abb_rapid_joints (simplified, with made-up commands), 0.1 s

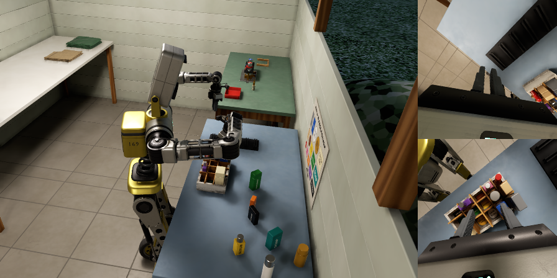R joints 97 12 -95 90 -63 76 -65, 362 64 180, -29 24 -93, 64 77 0, 57. L joints 110 83 -103 97 -86 96 29, 389 460 196, 0 -1 -100, 25 -97 1, 13. Torso joints 465. Base. Camera 86 -1414 1189, 12 83 -54, 99 -12 5
T_ROB_R: MoveAbsJ [96.7,11.7,-95.3,90.4,-63.3,76.3,-65.5], v10, fine, tool0;
T_ROB_R: g_MoveTo 56.9;
T_ROB_L: MoveAbsJ [109.6,82.6,-103.2,97.4,-86.4,95.7,29.3], v10, fine, tool0;
T_ROB_L: g_MoveTo 12.7;
Set_torso [464.8];
Set_base [0.0,0.0,0.0];

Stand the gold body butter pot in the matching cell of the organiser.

T_ROB_R: MoveAbsJ [98.8,23.9,-97.9,97.2,-62.9,71.8,-57.9], v500, fine, tool0;
T_ROB_L: MoveAbsJ [109.8,82.5,-103.1,97.4,-86.4,96.0,29.4], v10, fine, tool0;
Set_torso [463.0];
